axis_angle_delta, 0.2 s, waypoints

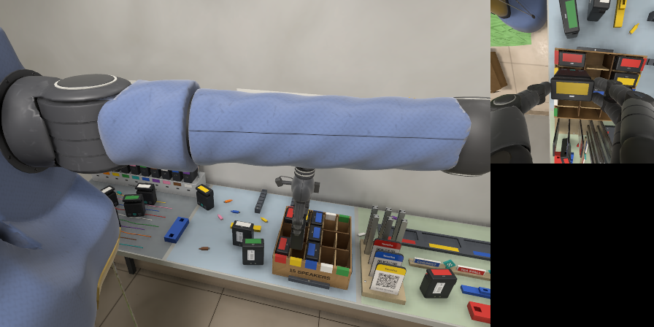R 432 -635 222, 0 1 -100, 98 -22 0, 73, tips 0 -48 176, 15 47 178, -15 47 178. Base. Camera -378 -493 923, 86 4 -51, 3 -100 -1

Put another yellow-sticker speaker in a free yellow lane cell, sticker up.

position: -0.3 -0.8 0.0; rotation: -0.52 0.13 -0.85 0.9; gripper: 5.8; thumb: 0.0 1.3 -0.1; index: 0.0 -1.0 -0.1; middle: 0.0 -1.0 -0.1
base: 0.0 0.0 0.0
